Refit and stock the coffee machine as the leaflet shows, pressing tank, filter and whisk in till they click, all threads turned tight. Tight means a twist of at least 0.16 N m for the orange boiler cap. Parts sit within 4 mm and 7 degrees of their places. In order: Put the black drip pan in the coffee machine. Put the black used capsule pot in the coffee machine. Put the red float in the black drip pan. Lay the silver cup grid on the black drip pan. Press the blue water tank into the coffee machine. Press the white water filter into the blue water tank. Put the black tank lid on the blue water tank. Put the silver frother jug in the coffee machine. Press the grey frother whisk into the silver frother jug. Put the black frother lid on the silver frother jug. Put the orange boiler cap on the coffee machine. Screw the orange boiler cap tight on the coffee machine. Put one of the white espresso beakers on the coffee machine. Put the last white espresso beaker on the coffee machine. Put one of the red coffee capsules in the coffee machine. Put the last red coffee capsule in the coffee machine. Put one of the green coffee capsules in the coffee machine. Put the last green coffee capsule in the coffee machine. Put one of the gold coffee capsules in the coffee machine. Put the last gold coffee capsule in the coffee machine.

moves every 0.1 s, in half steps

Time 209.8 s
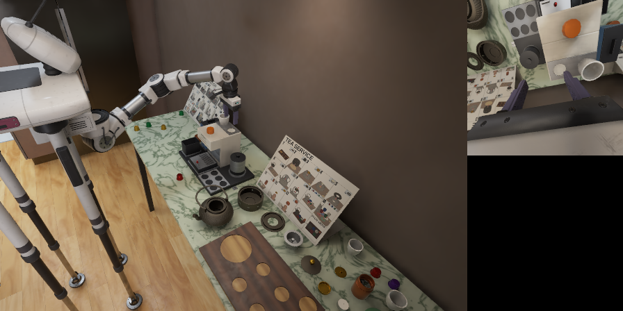C539 R504663521507600505446500584072e417634543

R503500487
R501500496
R502500498
hold
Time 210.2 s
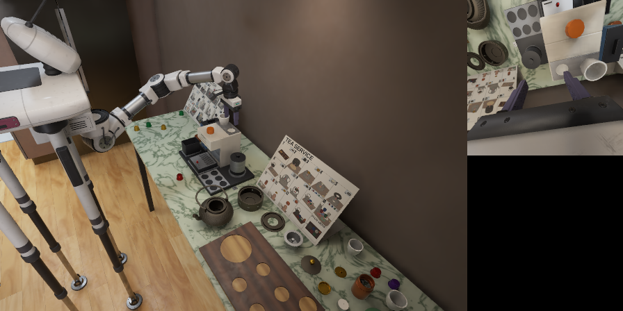C539 R504663520507600504446500584072e418634542

R500500500
hold
B501498500
B502496500
B503492500
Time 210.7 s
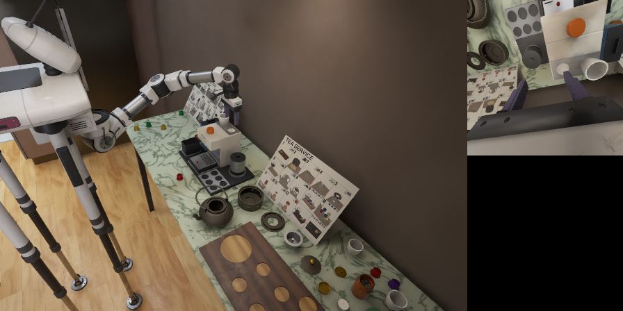C539 R504663520507600504446500584072e419634542

B504489500
B505486500
B506483500
B507480500
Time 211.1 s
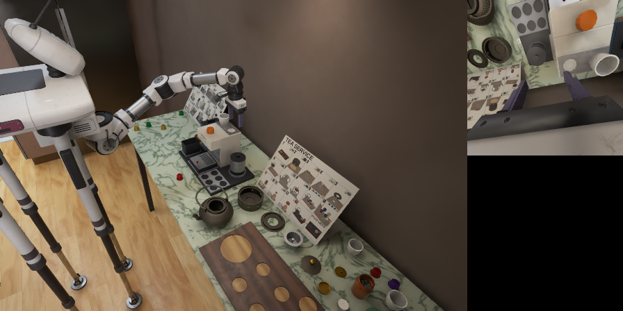C539 R510663515507600504446500584072e424634538

B509477500
B510474500
B511471500
B511469500
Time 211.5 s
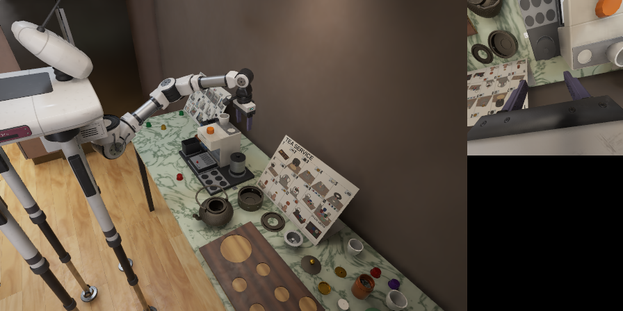C539 R520663508507600504446500584072e433634531

B512467500
B513465500
B514463501
B515461501
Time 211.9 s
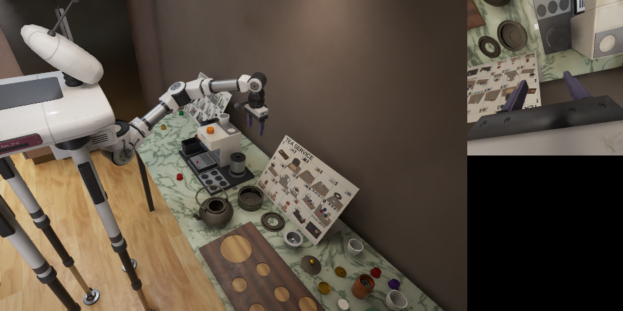C539 R533663499507600504446500584072e446634522

B515459500
B516457500
B516456500
B517455500
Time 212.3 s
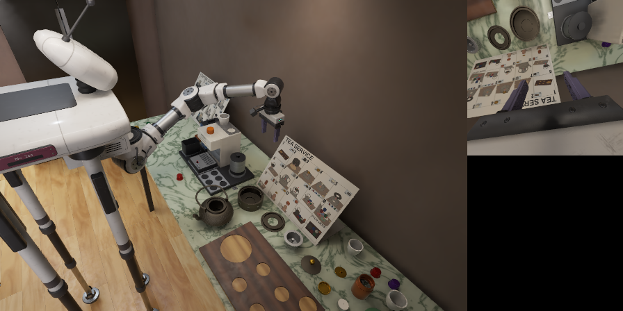C539 R549663487507600504446500584072e461634510

B517455500
B517454500
B517454500
B517454500
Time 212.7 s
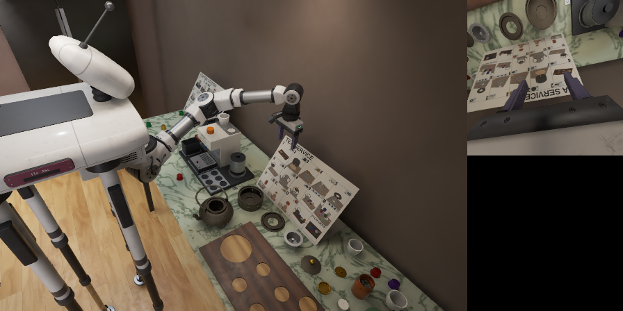C539 R566663475507600504446500584072e478634498

B517454500
B517454500
B517454500
B517455501
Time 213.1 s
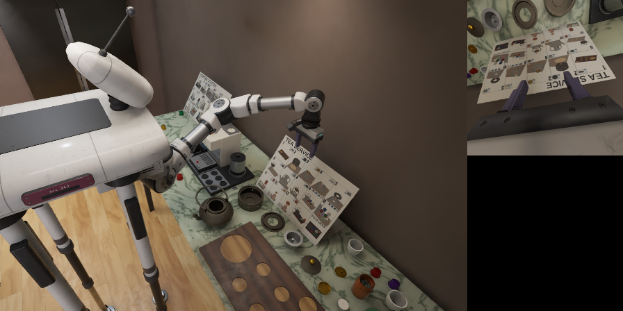C539 R582663462507600504446500584072e495634486

B517456501
B516458500
B515459500
B514461500
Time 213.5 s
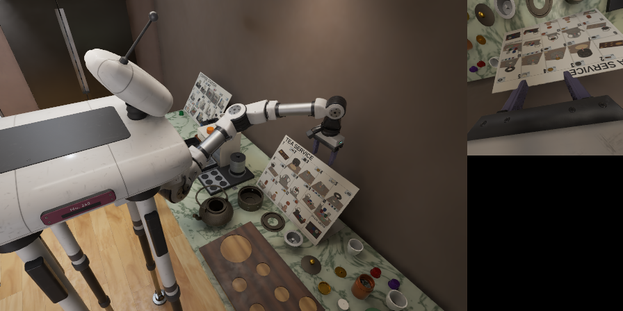C539 R598663451507600504445500584072e510634474

B514463500
B513465500
B513466500
B512469500
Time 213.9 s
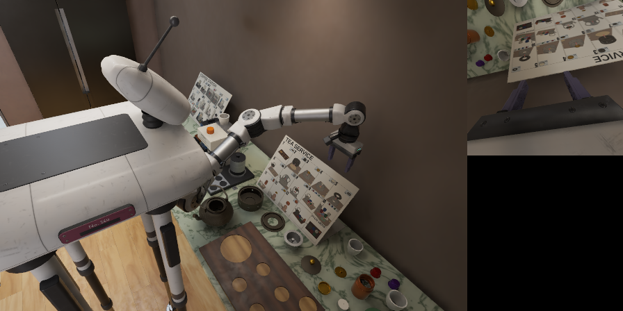C539 R611663442507600504445500584072e523634465

B511471500
B509474500
B508477500
B507480500
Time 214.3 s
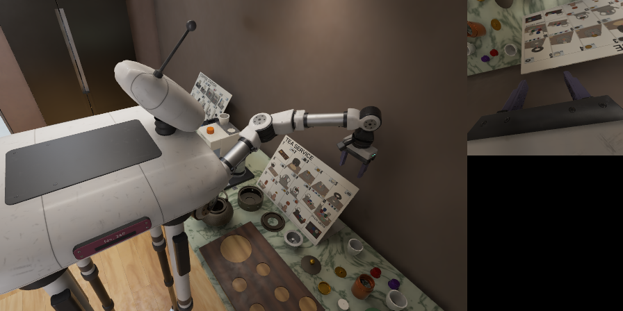C539 R620663435507600505445500584072e533634457

B507483500
B506486500
B504489500
B503492500
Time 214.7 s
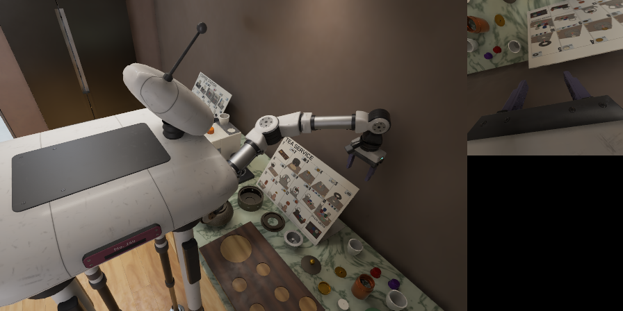C539 R624663432506600504445500584072e538634453

B502495500
hold
hold
hold
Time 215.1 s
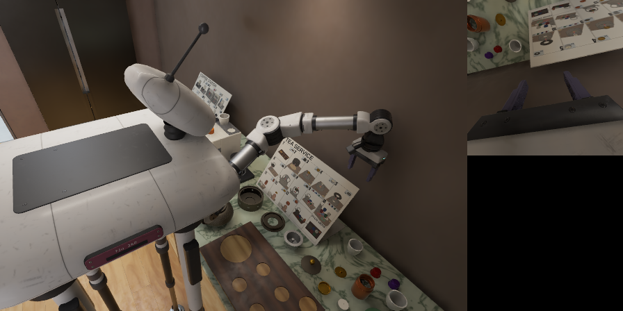C539 R625663431507600504445500584072e540634453

hold
hold
R501488496
R503476487
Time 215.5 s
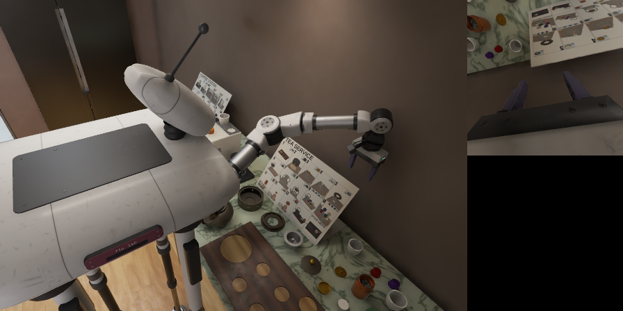C539 R625661430507600504445500584072e540633452

R507478468
R514494450
R520514430502500498500
R522530420503500495500
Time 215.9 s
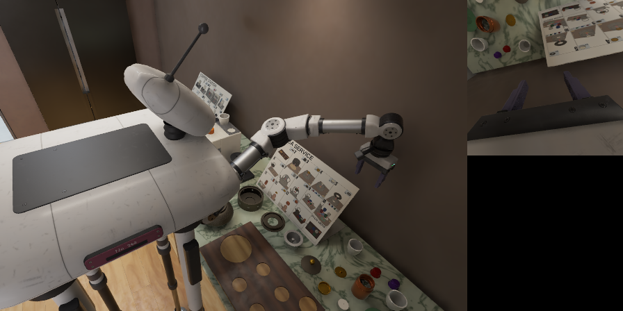C539 R629662418508600505445500584072e544632447

R520548422503500495500
R518564433503500495500
R515584446503500493500
R511598457503502493500
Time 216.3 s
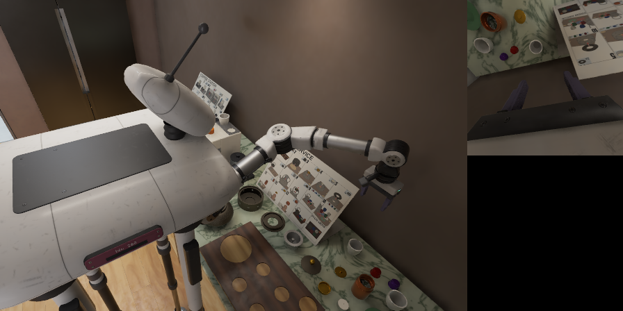C539 R632677405512599508445500584072e549637444

R507608468505500493500
R507612476505500493500
R504614483503500493500
R504614489503500493500
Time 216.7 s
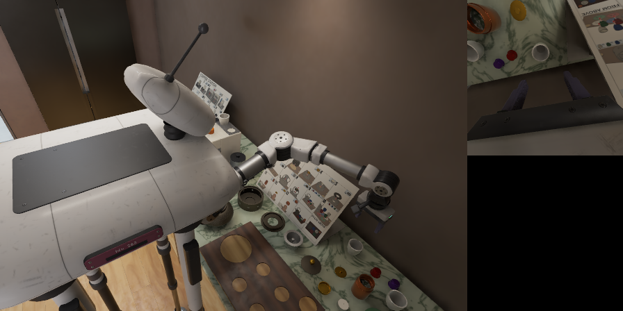C539 R634701400516598511445500584072e551646446

R503604493
R501590496502502498500
R500566498
R498544498
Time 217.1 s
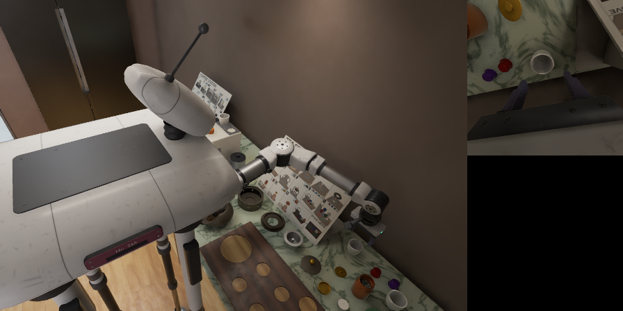C539 R634717400518598512446500584072e553655448

R500526500
R500516500
hold
hold
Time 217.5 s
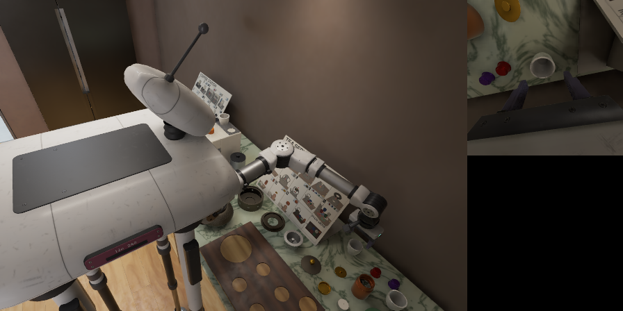C539 R634721399518598512446500584072e553657448

R500500500
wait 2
R495512497
R492526491
R492540491
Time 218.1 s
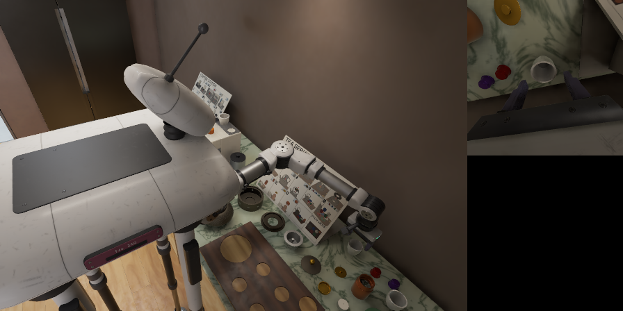C539 R633725398518598512446500584072e553658448

R494546493
R497540497
R500530498
R500518500
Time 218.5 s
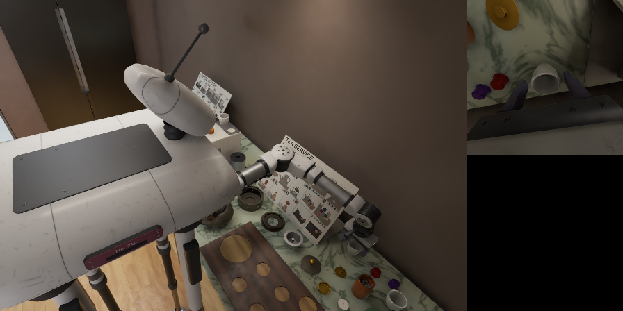C539 R633732398518598512446500584072e554662448

R500512500
R500506500
hold
hold
R500500500498498500477
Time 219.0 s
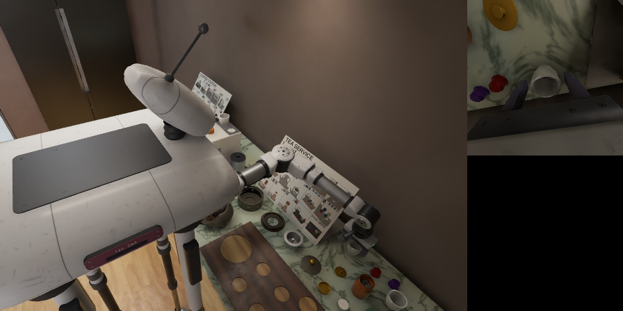C539 R633733398518598512446500584072e554663448

hold
R500500500500500500500
hold
hold
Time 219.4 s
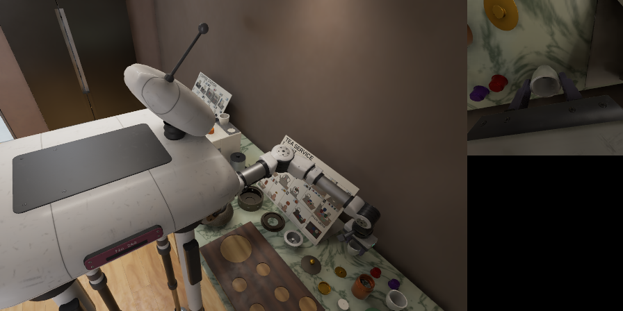C539 R633733398518598511446500584055e554663448

hold
R500500500500500500492
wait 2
R500482500
R502462500
R502432500
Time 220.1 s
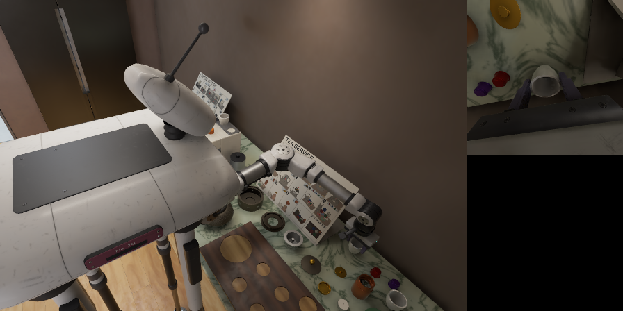C539 R633728398518598511446500584055e553661448

R500410502500498500500
R497392503500496500500
R493382506500494500500
R486380511500490500500
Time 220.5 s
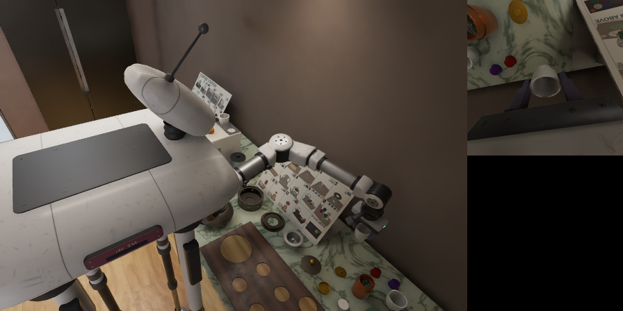C539 R632705398518598512443501582055e551650448

R475382518500486500500
R463388526500484500500
R450396535500482502500
R436410544500480502500
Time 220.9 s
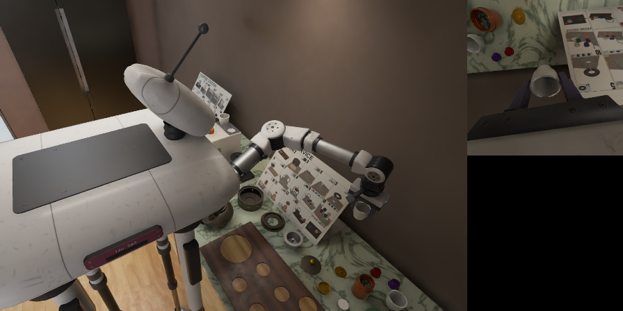C539 R623682405516598514433501574055e544637450

R423422551500478500500
R413440560498476500500e423470549
R406456565498474502500e415480551
R400472569500472502500
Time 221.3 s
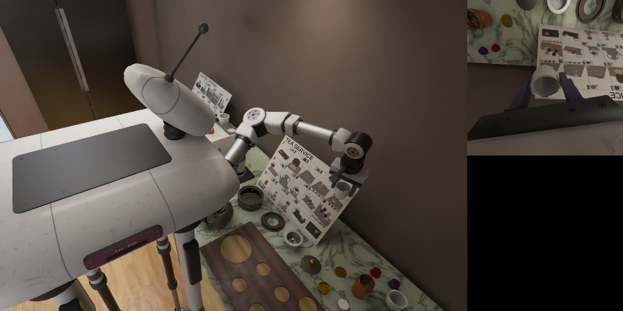C539 R604670417514598516421501561055e528630460

R398484569500472502500
R397492571500470502500
R397498573498470502500
R399500575498470500500
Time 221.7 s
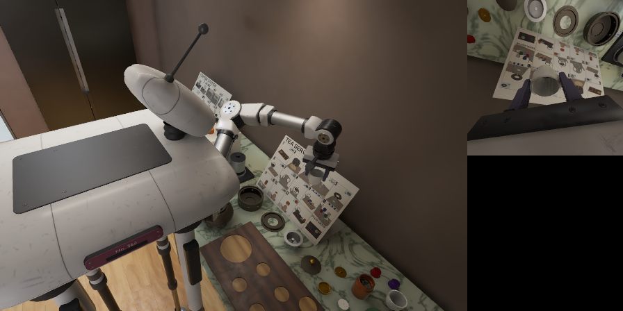C539 R582668432510598519410501543055e506628470

R402500576500468500500
R405500580500468502500
R407500583498468502500
R411502589498468500500
